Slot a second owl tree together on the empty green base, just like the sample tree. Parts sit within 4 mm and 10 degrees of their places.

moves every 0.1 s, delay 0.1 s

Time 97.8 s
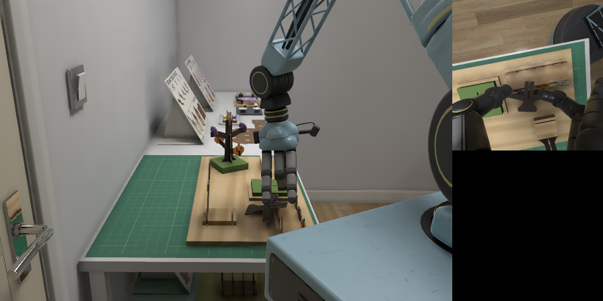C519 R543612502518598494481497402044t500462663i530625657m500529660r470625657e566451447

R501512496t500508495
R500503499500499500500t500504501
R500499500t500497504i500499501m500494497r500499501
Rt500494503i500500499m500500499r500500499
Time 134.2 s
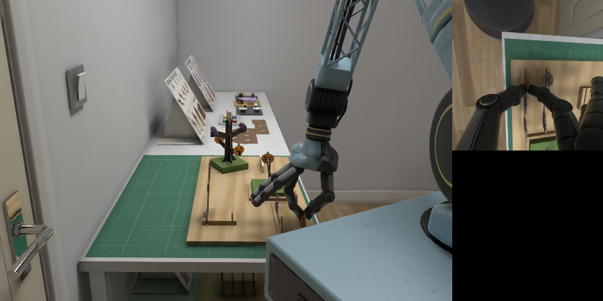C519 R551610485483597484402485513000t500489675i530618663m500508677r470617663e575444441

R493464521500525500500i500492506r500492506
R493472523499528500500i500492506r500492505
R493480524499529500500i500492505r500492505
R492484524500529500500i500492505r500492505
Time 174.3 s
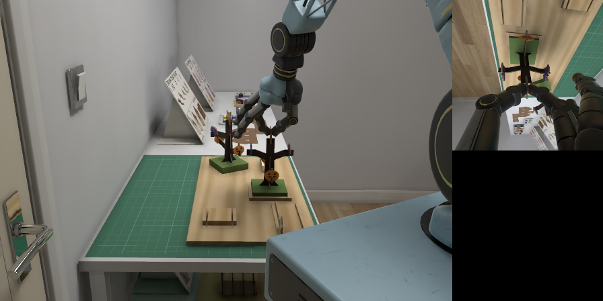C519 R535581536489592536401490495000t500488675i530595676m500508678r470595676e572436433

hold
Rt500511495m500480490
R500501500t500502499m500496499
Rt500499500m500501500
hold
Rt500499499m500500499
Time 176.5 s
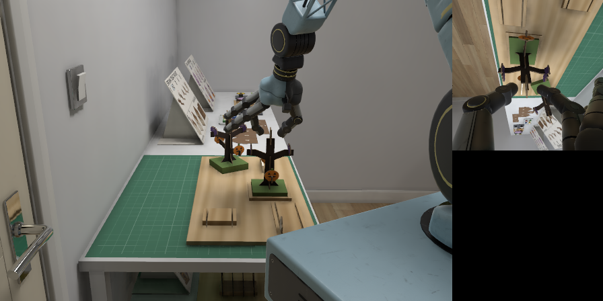C519 R535581536489592536401490495037t500468676i530625657m500529678r470625657e572436433

hold
R500496500
R500485499
R501475494
R502469482
R504471470
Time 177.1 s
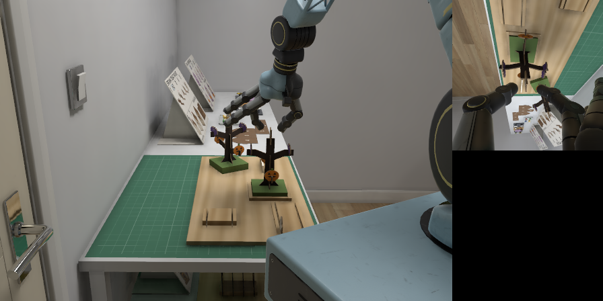C519 R536572533489592537401490495037t500468676i530625657m500529678r470625657e574431426

R504478459
R504486457
R504491465
R503495477
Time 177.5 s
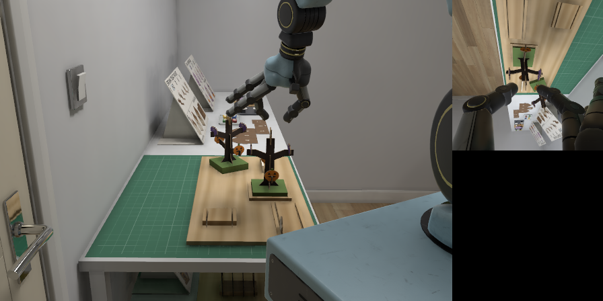C519 R537564516489592537401490495037t500468676i530625657m500529678r470625657e576422411

R501498490
R500500497
hold
hold
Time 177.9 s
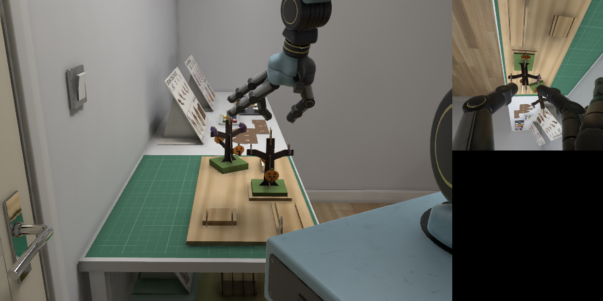C519 R538564513489592537401490495037t500468676i530625657m500529678r470625657e576420409

hold
hold
hold
hold
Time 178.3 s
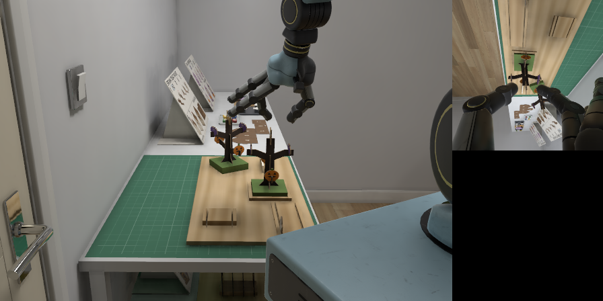C519 R538564513489592537401490495037t500468676i530625657m500529678r470625657e576420409

hold
hold
hold
hold
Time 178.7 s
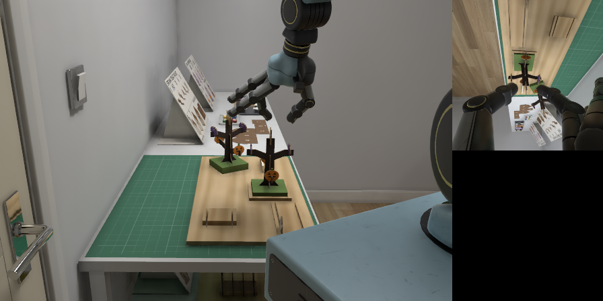C519 R538564513489592536401490495037t500468676i530625657m500529678r470625657e576420409

done
